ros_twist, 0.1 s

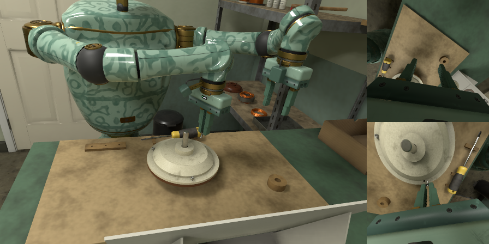R 480 146 113, -1 -1 -100, -94 -33 2, 8. L 554 320 203, 0 0 -100, 99 14 0, 55. Base. Camera 997 -196 471, -77 41 -48, 42 90 9

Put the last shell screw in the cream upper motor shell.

right_twist: {linear: {x: 0.013, y: 0.018, z: -0.040}, angular: {x: 0.00, y: 0.00, z: 0.00}}
right_gripper: {position: 0.000}
left_twist: {linear: {x: 0.000, y: 0.000, z: 0.000}, angular: {x: 0.00, y: 0.00, z: 0.00}}
left_gripper: {position: 0.055}
cmd_vel: {linear: {x: 0.000, y: 0.000}, angular: {z: 0.00}}
